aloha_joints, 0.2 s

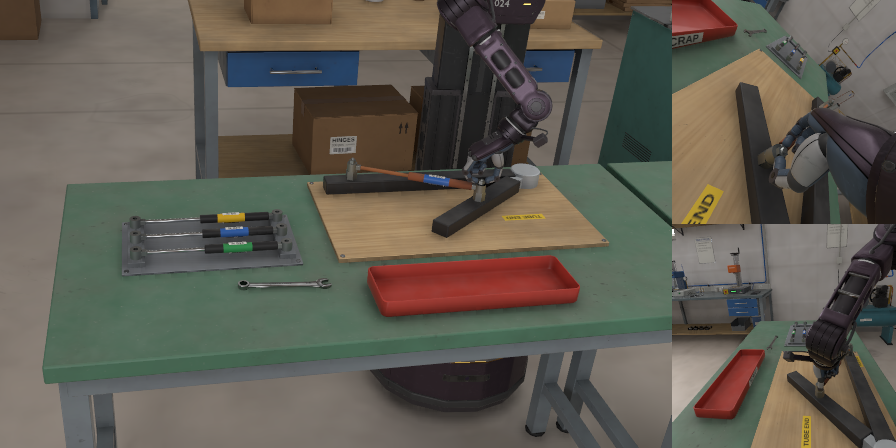R joints 85 9 -132 68 -97 81 -26, 526 -138 67, 0 0 -100, 1 -100 0, 7, tips 14 25 91, 15 53 92, 5 36 62, -8 34 55, -18 33 50. Torso joints 808. Base. Camera 2115 -644 843, -87 11 -48, 9 99 6
[1.485, 0.165, -2.306, 1.194, -1.698, 1.411, -0.447, 0.08, 0.014, 0.025, 0.091, 0.015, 0.053, 0.092, 0.005, 0.036, 0.062, -0.008, 0.034, 0.055, -0.018, 0.033, 0.050, 0.808, 0.000, 0.000, 0.000]

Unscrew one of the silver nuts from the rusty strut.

[1.486, 0.144, -2.323, 1.156, -1.650, 1.416, -0.437, 0.10, 0.014, 0.022, 0.090, 0.015, 0.048, 0.092, 0.005, 0.036, 0.062, -0.008, 0.034, 0.055, -0.017, 0.033, 0.051, 0.809, 0.000, 0.000, 0.000]
